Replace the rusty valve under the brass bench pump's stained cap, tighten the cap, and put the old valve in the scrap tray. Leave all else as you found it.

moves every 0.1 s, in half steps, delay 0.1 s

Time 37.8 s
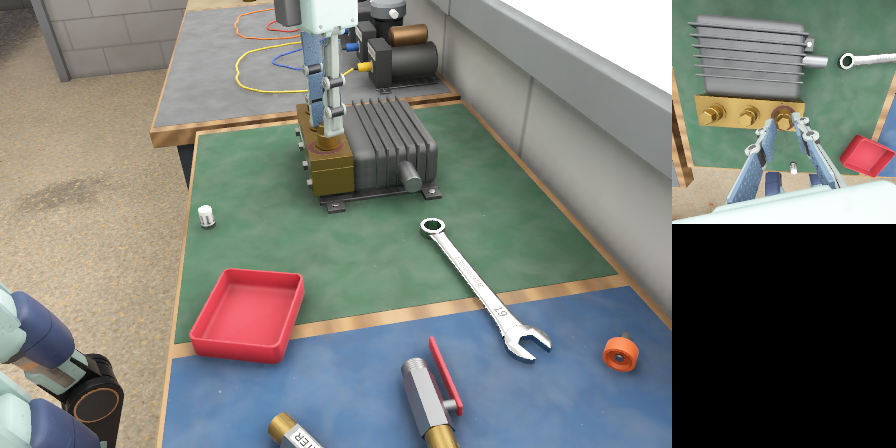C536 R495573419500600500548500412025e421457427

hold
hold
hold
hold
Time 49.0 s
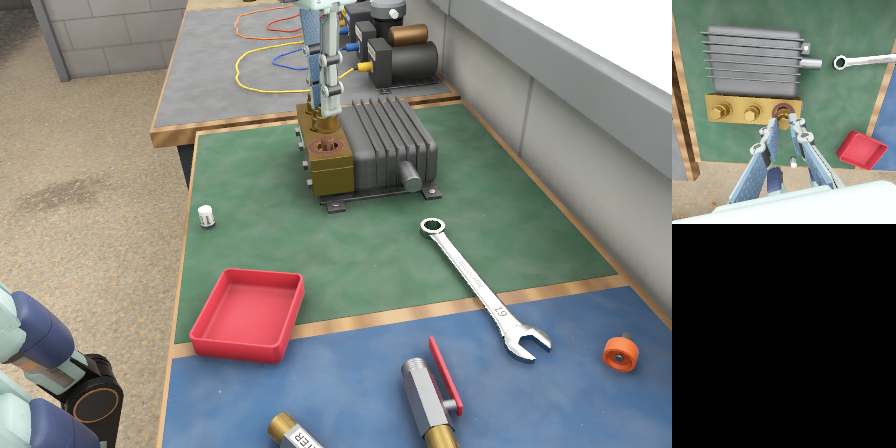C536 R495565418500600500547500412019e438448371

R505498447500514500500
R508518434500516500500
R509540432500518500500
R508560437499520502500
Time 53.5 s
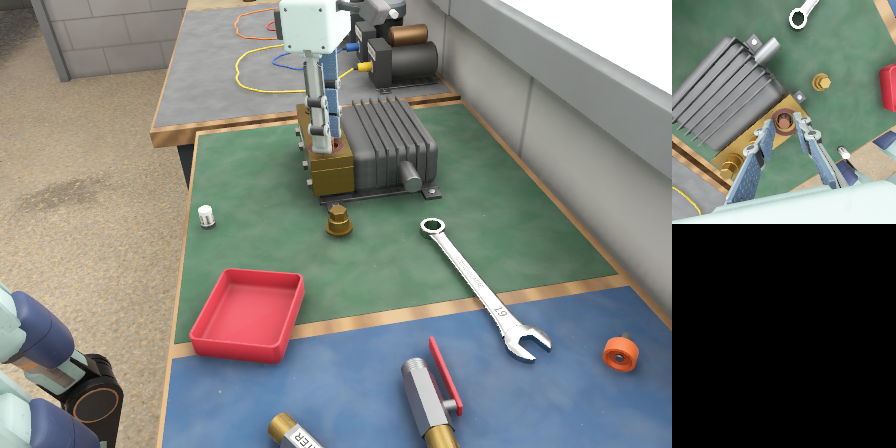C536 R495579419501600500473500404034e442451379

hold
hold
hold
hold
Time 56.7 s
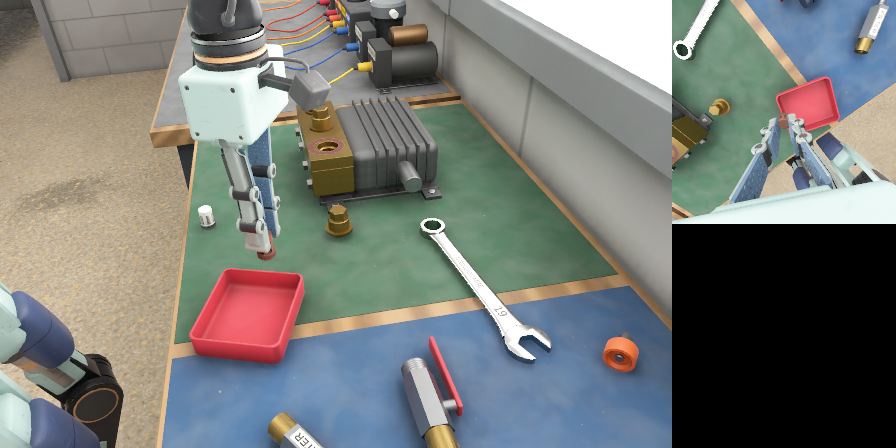C536 R477582363500600500473500404016e426441354

R488536467
R496536486
R500536497
R500526500500500500500
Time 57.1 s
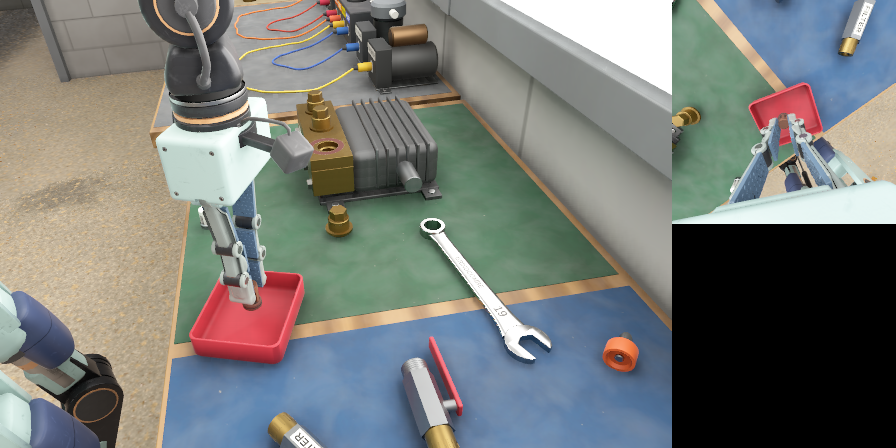C536 R474590355500600500473500404016e429445349

R500512500
hold
hold
R502500501500500500518
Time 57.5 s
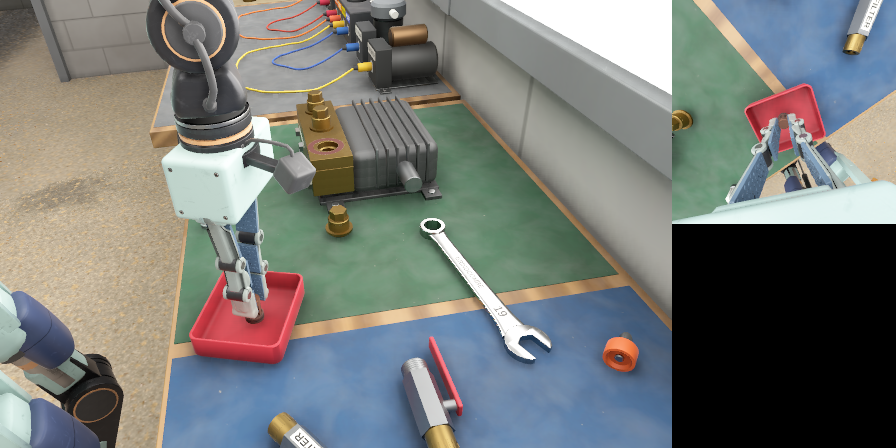C536 R474594354500600500473500404016e432447348

hold
hold
hold
hold
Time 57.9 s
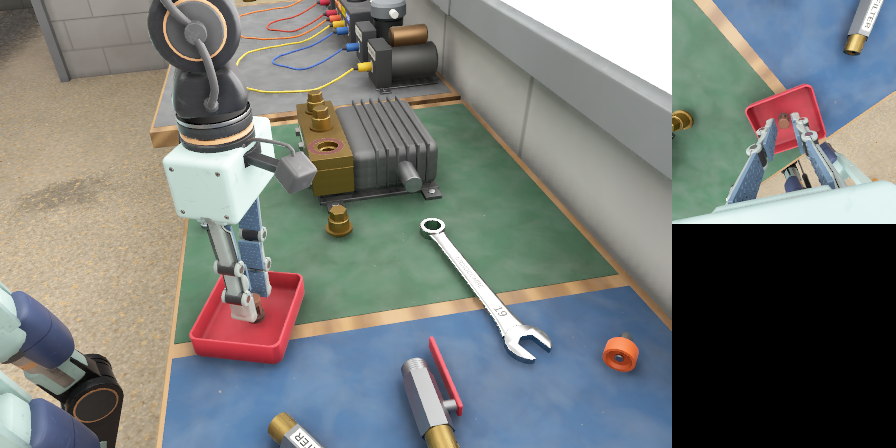C536 R474594355500600500473500404034e432447348

hold
R500498500
R500484500
R499470502
R497464503
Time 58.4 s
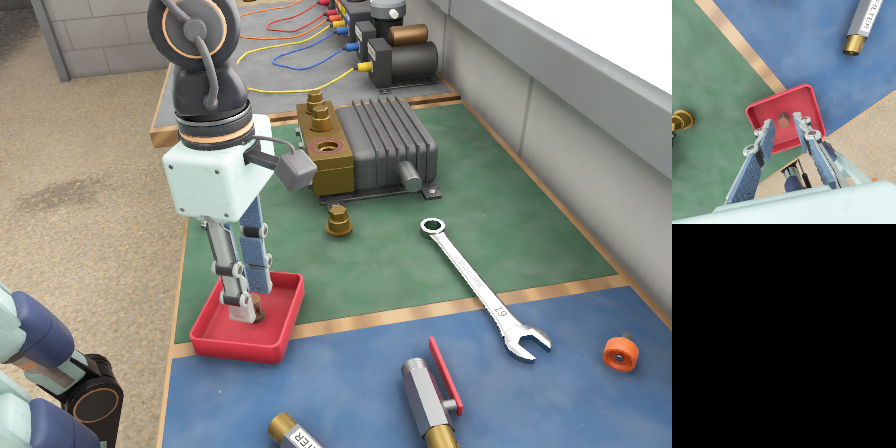C536 R475592355500600500473500404034e431446348

R495468509
R484474528
R475480552
R466484573
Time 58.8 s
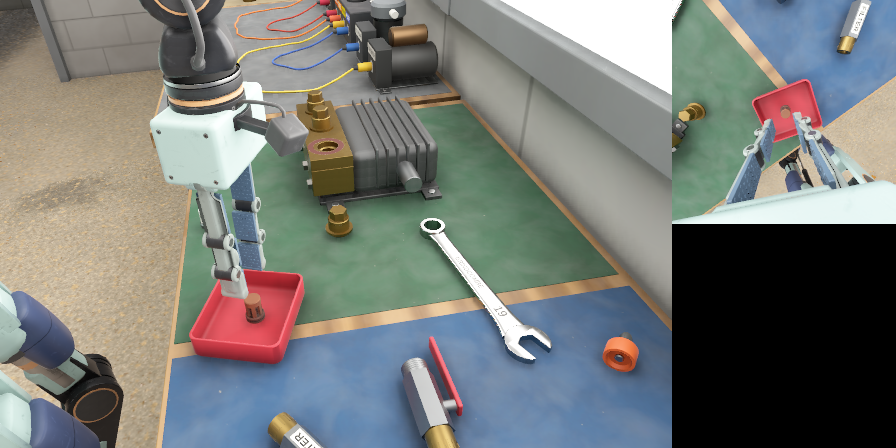C536 R473585358500600500472500404034e426442351

R461490585
R457496589
R457500589
R457502589
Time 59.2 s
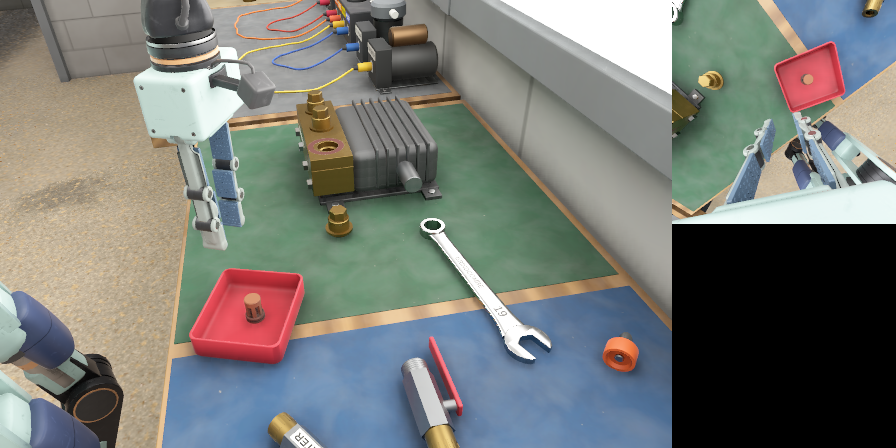C536 R464583375500600499472499404034e422437361

R456506588
R461512582
R464516572
R477518546
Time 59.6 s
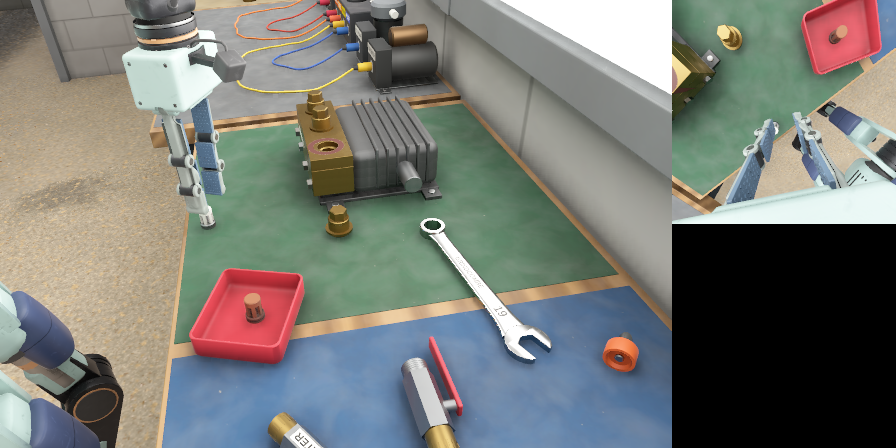C536 R455584394500600499473499404034e422436372

R488518524
R495512509
R499504502
hold
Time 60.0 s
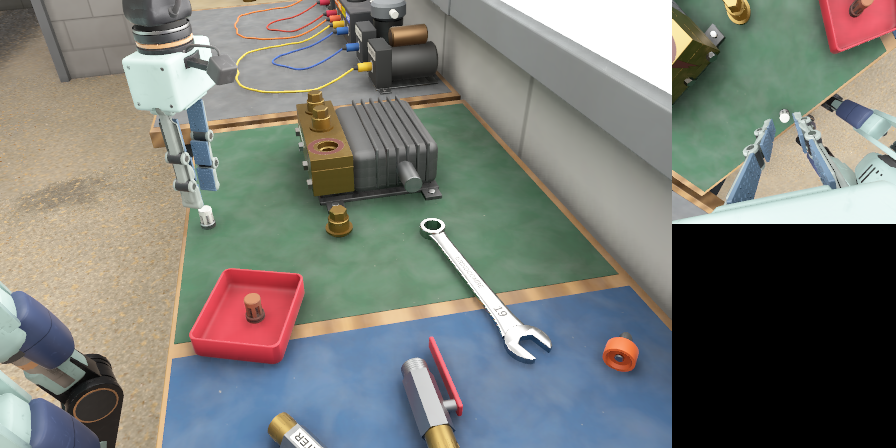C536 R452588401500600500472499404034e424438378

R500500500
hold
hold
R500512500
R498522499
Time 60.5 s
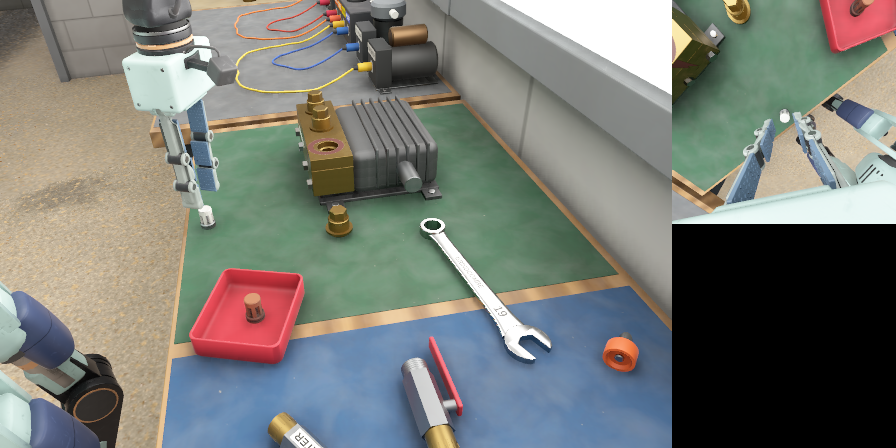C536 R452588401500600500473500404034e425438378

R500524497
R500522497
R500514500
R500506500
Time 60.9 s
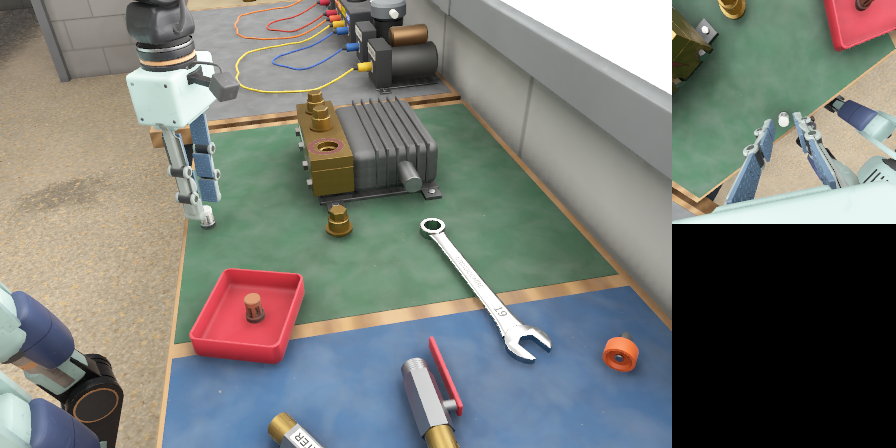C536 R452593401500600500472500404034e429441380

hold
hold
R500500500500500500476
hold
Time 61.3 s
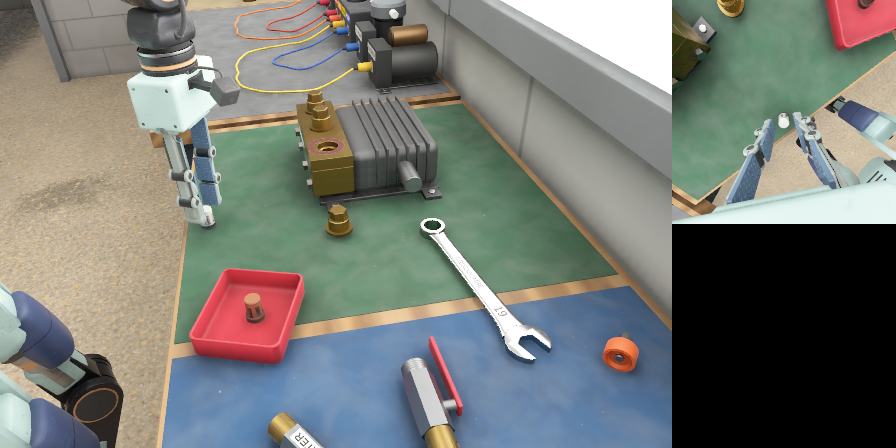C536 R452593401500600500472500404034e429441380

hold
hold
hold
hold
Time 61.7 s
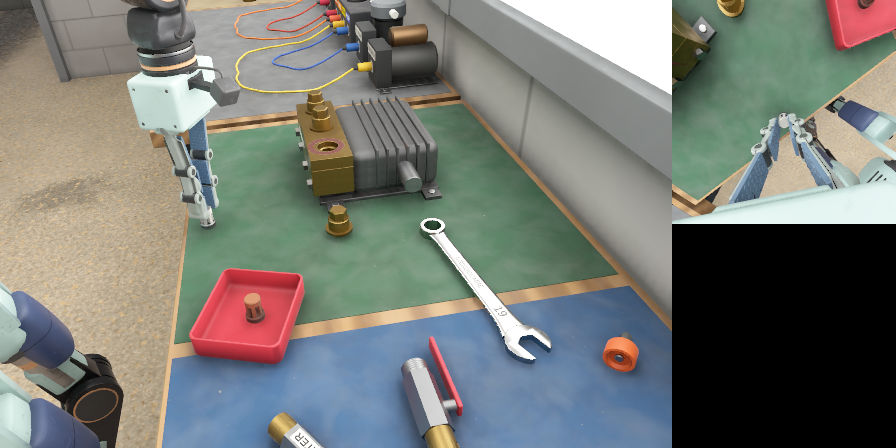C536 R452593401500600500472500404017e429441380

R500498500500500500493
R502484501500500500504
R506468502500498500500
R521454507500492500500
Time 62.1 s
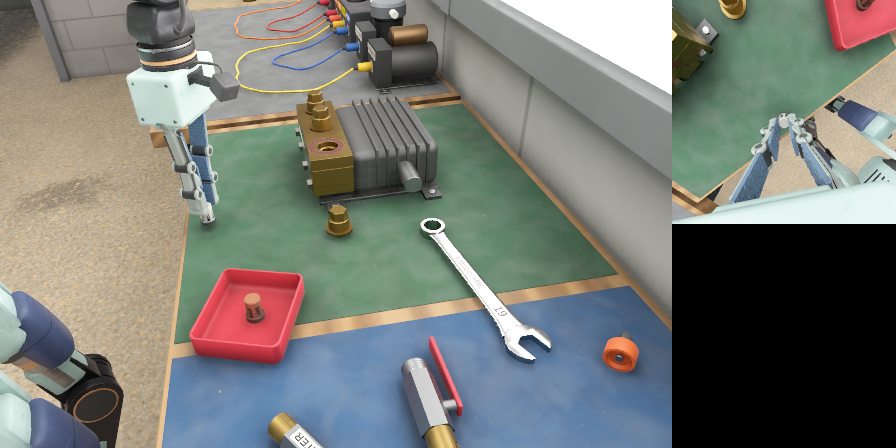C536 R452591401500600500473500404016e428440380

R540446518500484500500
R564444527500480500500e487492481
R578444534502478501500e502500488
R586448537502476501500e518510491
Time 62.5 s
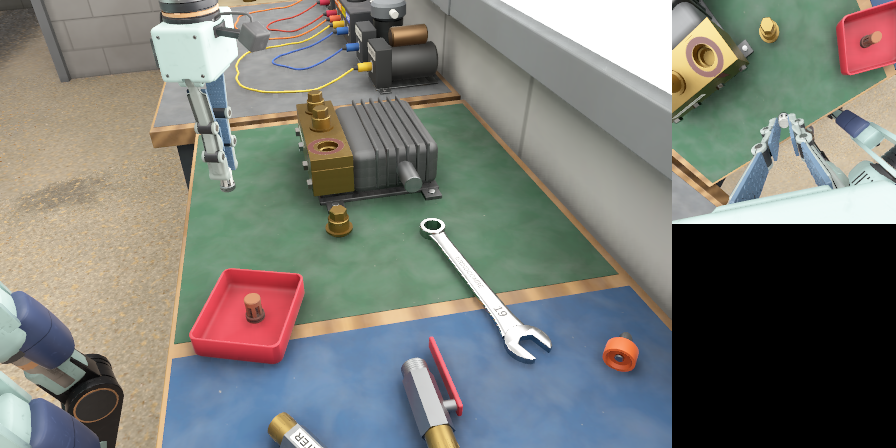C536 R463579405500600500485500401016e423437375

R589456537501476498500
R592464540500476497500
R590470538498476499500
R580486535500480500500
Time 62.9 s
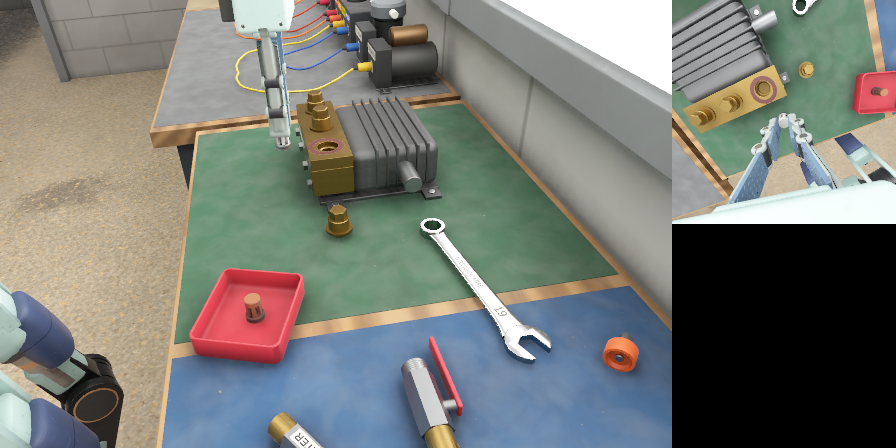C536 R482570414499600500503500400016e429441374

R565502528501484498500
R540516518501488498500
R519522508501492498500
R507516501
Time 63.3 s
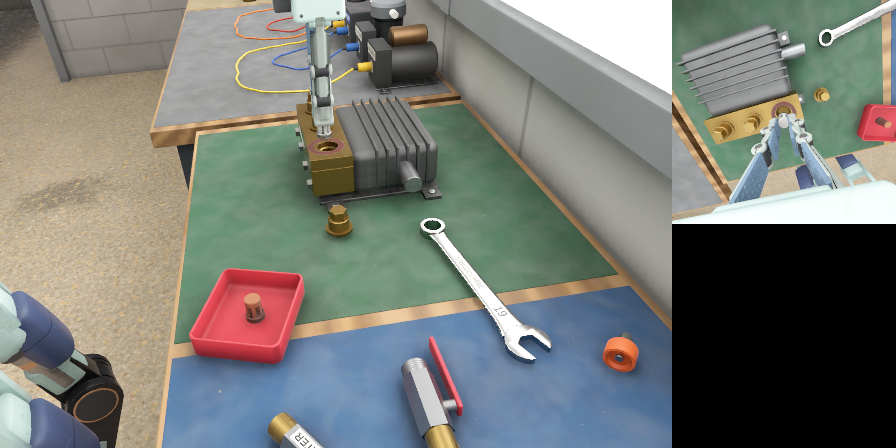C536 R494570419499600500515500401016e439448375

hold
hold
R500500500
hold
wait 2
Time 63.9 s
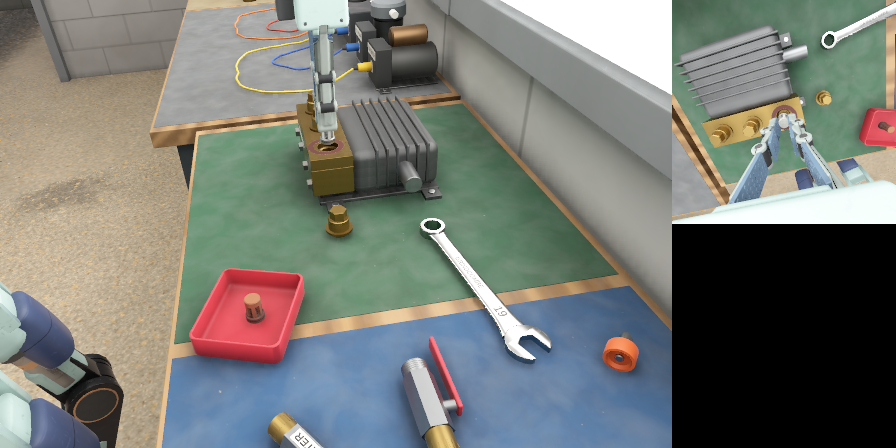C536 R495572419500600500515500401016e440449375

R499508502
R497518500
R498522499
R500522500
R500522500
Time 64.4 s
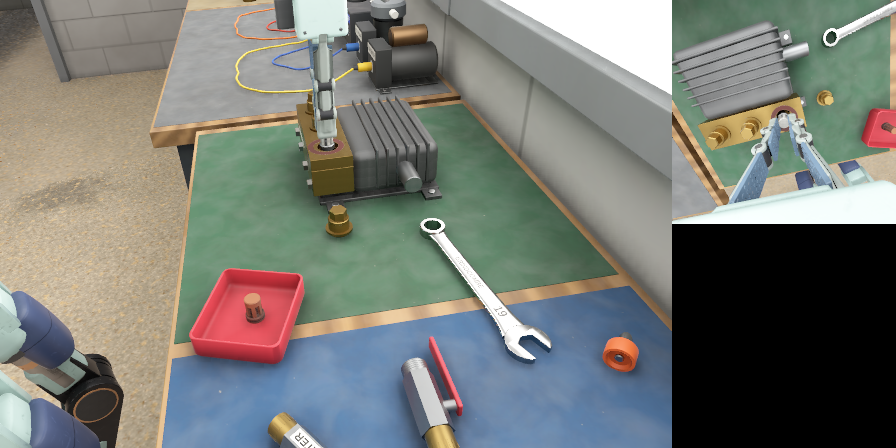C536 R494575419500600500515500401016e441451375

R500522500
R499526502
R499526502500500500500
R499526502
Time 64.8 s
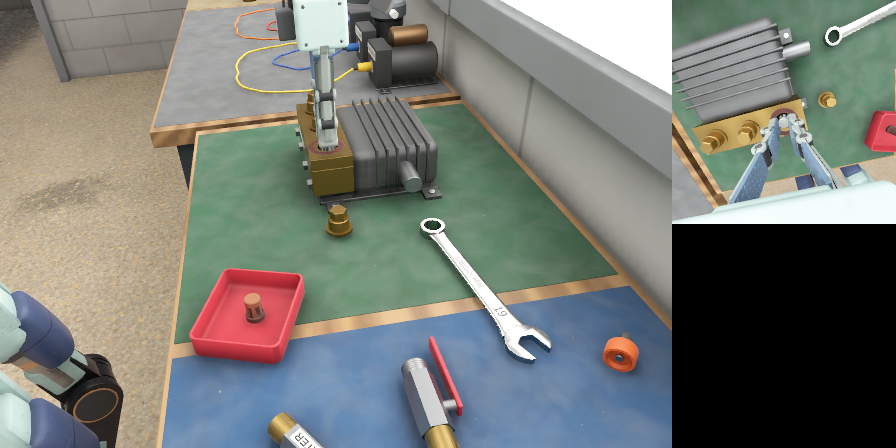C536 R495578419500600500515500401016e443452376

R499528502
hold
hold
R499532502500500503490
R499534502
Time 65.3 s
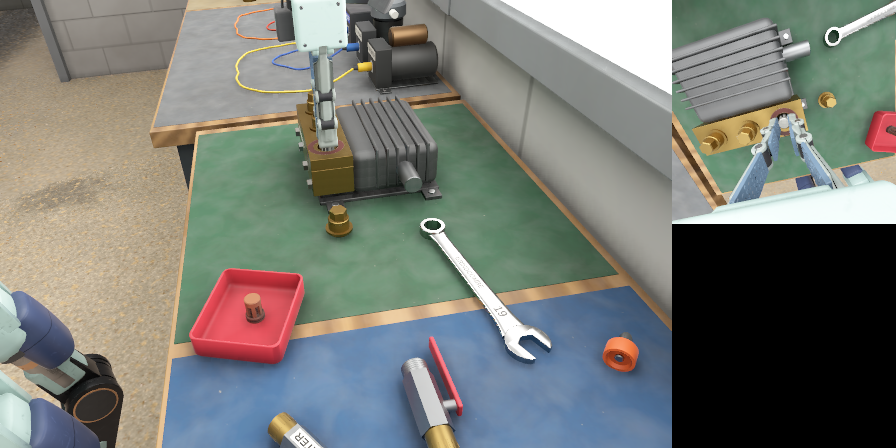C536 R495578419501600500515500401016e443452376

R499534502
hold
hold
R499538502
R499540502
